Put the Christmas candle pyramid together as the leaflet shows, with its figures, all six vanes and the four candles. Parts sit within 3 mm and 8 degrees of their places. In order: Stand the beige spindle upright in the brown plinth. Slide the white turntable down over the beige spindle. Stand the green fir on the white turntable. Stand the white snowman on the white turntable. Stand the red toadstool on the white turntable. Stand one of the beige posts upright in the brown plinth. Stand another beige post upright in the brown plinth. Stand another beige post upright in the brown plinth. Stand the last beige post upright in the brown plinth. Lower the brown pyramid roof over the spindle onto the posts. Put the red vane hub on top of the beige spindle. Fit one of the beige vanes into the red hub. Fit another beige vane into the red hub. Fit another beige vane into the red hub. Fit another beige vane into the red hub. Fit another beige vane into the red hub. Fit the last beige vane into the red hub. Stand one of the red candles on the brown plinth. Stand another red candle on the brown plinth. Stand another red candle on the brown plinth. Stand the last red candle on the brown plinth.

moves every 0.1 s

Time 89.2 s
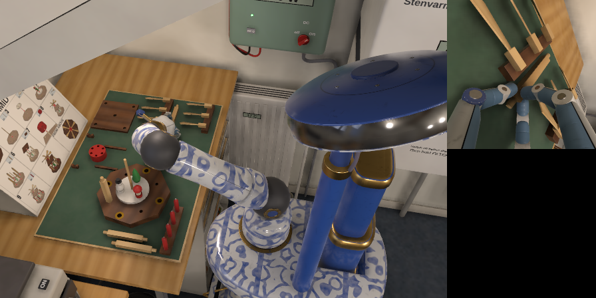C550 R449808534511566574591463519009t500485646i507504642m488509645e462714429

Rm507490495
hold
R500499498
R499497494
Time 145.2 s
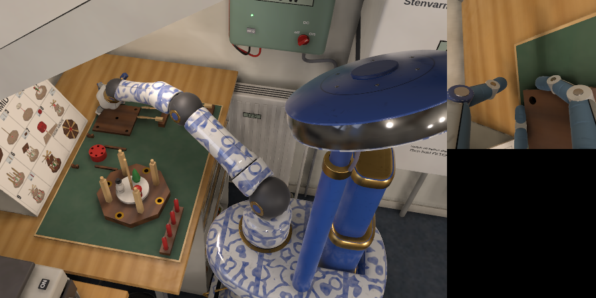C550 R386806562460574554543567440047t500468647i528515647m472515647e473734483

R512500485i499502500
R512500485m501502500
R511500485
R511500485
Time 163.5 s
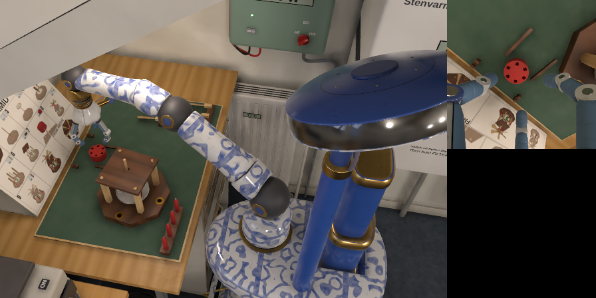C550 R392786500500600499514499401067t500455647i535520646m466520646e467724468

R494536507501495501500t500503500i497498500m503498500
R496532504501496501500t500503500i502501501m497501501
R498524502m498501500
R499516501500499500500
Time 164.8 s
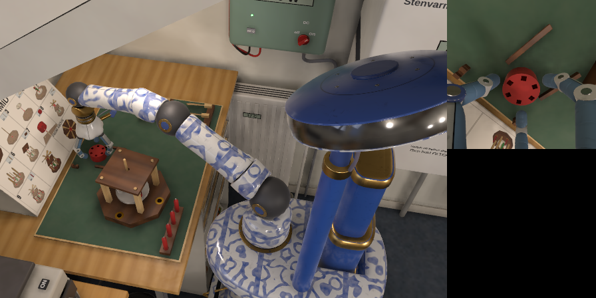C550 R390803501499600500519500402067t500458647i536521647m464521647e465731470

R500514500
R500509500
hold
hold
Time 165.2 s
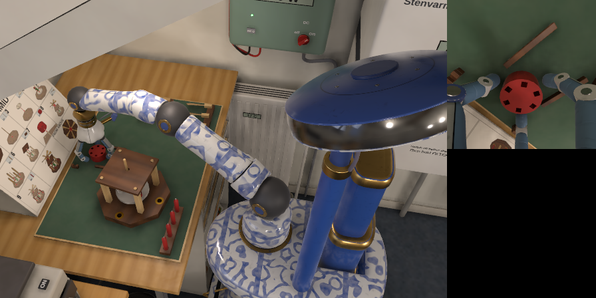C550 R390807501499600500519500402067t500458647i536521647m464521647e465732471

hold
Rt500505500i495497500m504498500
hold
Rt500505500m504498500
Rt500505500i495497500m504497500
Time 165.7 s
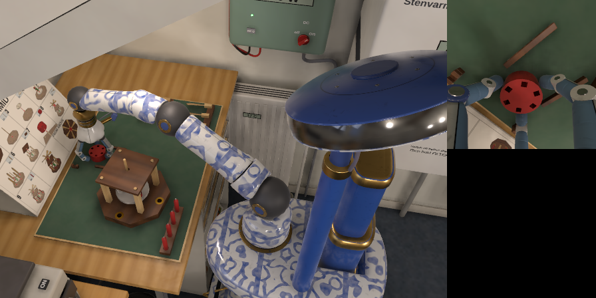C550 R390807501499600500519500402058t500463647i531518647m467519647e465732471

Rt500505500i495497500m504497500
Rt500505500i495497500m504497500
Rt500501499i497499499m502499499
Rt500505498i493496497m506497498
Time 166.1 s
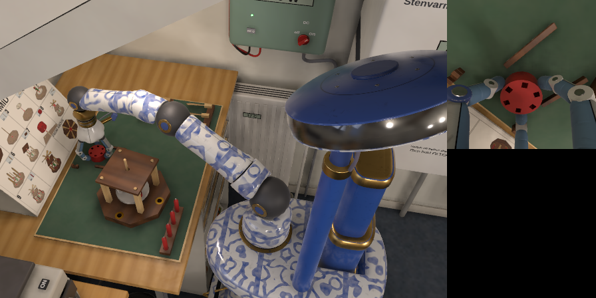C550 R390807501499600500519500402053t500465647i529517647m469517647e465732471

Rt500508498i489494496m510494497
Rt500510498i488493496m512494497
hold
hold
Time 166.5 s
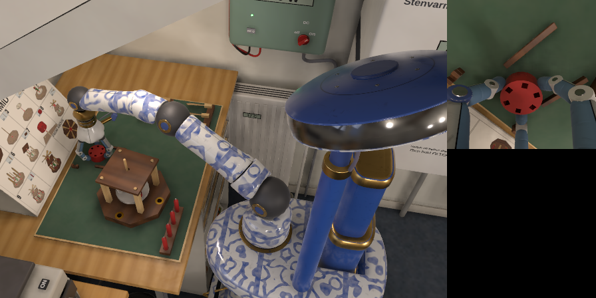C550 R390807501499600500519500402051t500467647i528517646m470517646e465732471

hold
hold
R500497500
R501493500
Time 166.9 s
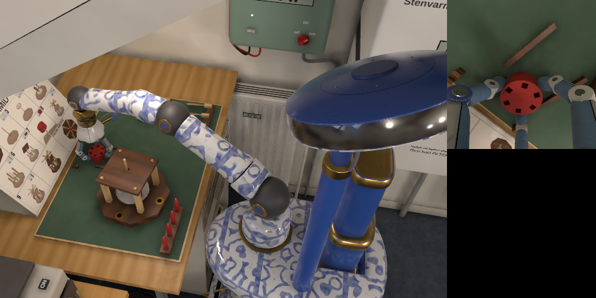C550 R390806501499600500519500402051t500467647i528517646m470517647e465732471

R502484498
R504475495500502500500
R508463490500504500500
R513455484500505500500
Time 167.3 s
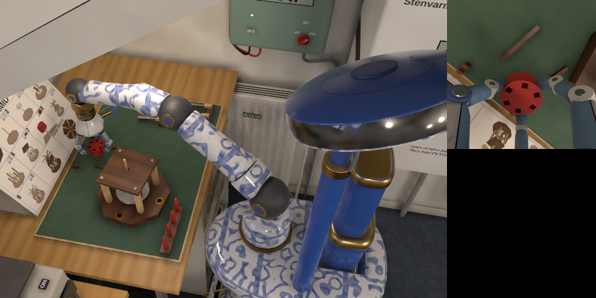C550 R392794499499600500516500401051t500467647i528517646m470517647e468725469

R519450478500505500500
R523448473500506500500
R525449470500506499500
R527451468500505499500
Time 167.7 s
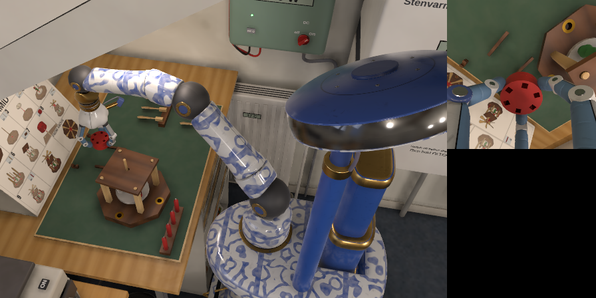C550 R402773488498600501508501400051t500467647i528517646m470517647e479706462

R528453466499505499500
R529454464499505499500
R530456463499505499500
R531459462500506499500
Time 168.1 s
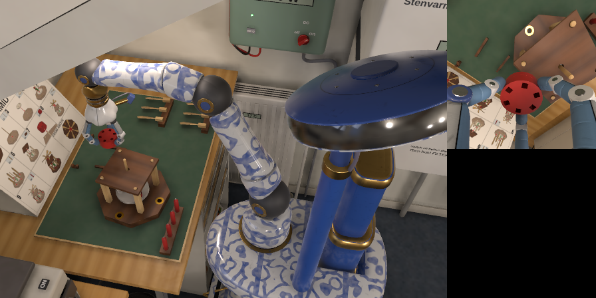C550 R413757475498600501501501400051t500467647i528517646m470517647e493692452

R531468463500507499500
R528480466499507499500
R521494474499506499500
R514504483499505499500
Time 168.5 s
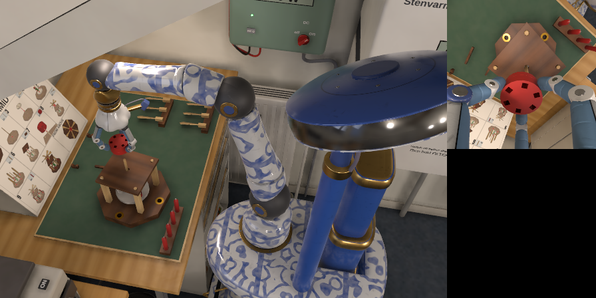C550 R426748462498600501491501400051t500467647i528517646m470517647e506684443

R507508491499503499500
R503507497
R500503500500501500500
R500501500
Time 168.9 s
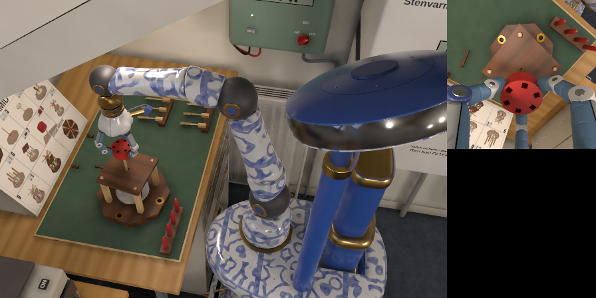C550 R427751460499600501488501401051t500467647i528517646m470517647e507683442

hold
Ri489492496m511493496
hold
R499502500
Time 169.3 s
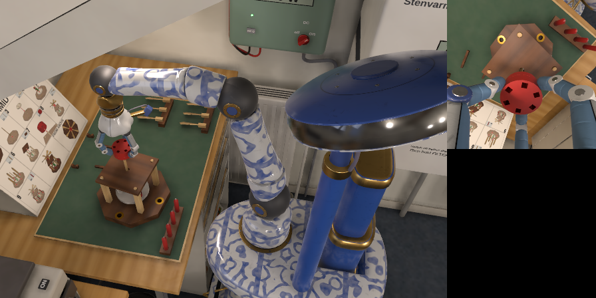C550 R428751460499600501488501401051t500466647i529516646m470517646e507683441

R498504500
R498505500
R499505500
R500506500
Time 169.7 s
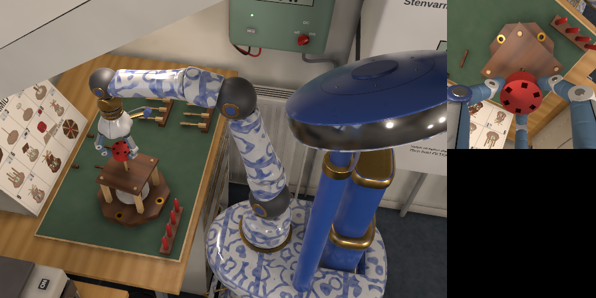C550 R427753460499600501488501401051t500466647i529516646m470517646e507683442

R500506500
R500505500
R501505500
R501505500
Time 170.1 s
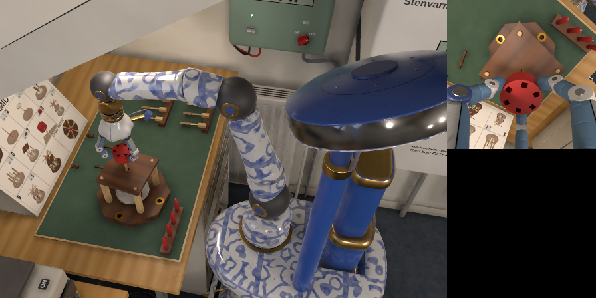C550 R427756460499600501488501401051t500466647i529516646m470517646e506683442

R500506500
R500506500
R500505500
R500504500
